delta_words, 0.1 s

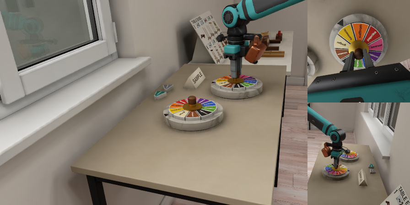R 290 376 1122, 0 100 0, 69 0 73, 26. Camera 447, -4 38 92, 99 10 0

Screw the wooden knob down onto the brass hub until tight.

R up 1 ccw 3 open 11
